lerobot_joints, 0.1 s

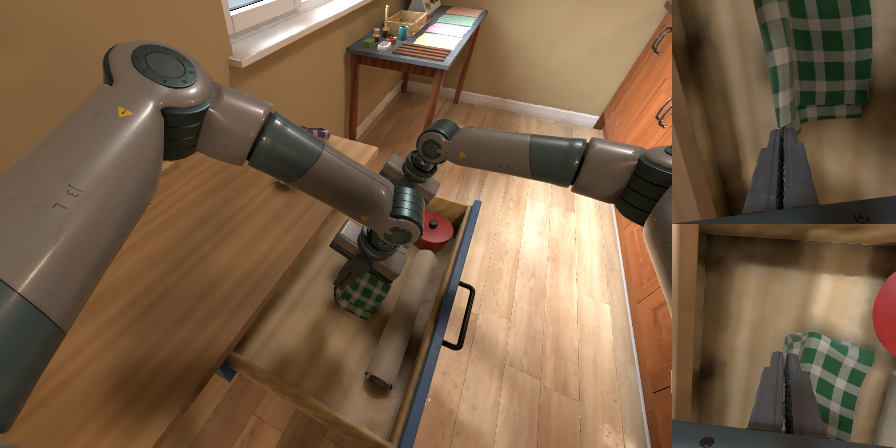R joints 81 41 -93 90 -94 60 81, 706 -186 807, 20 31 -93, -50 -78 -36, 4. L joints 100 -8 -119 99 -92 79 73, 510 -59 807, 20 31 -93, -50 -78 -36, 3. Torso joints 652. Base. Head -6 46. Camera 137 -10 1378, 69 -7 -72, -10 -100 0
{"right_j1.pos": 80.8, "right_j2.pos": 40.8, "right_j3.pos": -93.3, "right_j4.pos": 89.6, "right_j5.pos": -94.1, "right_j6.pos": 59.5, "right_j7.pos": 81.2, "right_grip.pos": 3, "left_j1.pos": 99.8, "left_j2.pos": -7.8, "left_j3.pos": -119.0, "left_j4.pos": 99.3, "left_j5.pos": -91.8, "left_j6.pos": 79.0, "left_j7.pos": 73.1, "left_grip.pos": 2, "t1.pos": 651.7, "forward.pos": 0.0, "left.pos": 0.0, "turn_left.pos": 0.0, "pan.pos": -5.7, "tilt.pos": 45.9}

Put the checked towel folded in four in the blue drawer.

{"right_j1.pos": 79.3, "right_j2.pos": 38.4, "right_j3.pos": -93.3, "right_j4.pos": 87.0, "right_j5.pos": -95.0, "right_j6.pos": 57.8, "right_j7.pos": 81.1, "right_grip.pos": 4, "left_j1.pos": 98.5, "left_j2.pos": -6.6, "left_j3.pos": -121.0, "left_j4.pos": 99.2, "left_j5.pos": -94.0, "left_j6.pos": 78.1, "left_j7.pos": 72.8, "left_grip.pos": 3, "t1.pos": 651.7, "forward.pos": 0.0, "left.pos": 0.0, "turn_left.pos": 0.0, "pan.pos": -5.7, "tilt.pos": 45.8}
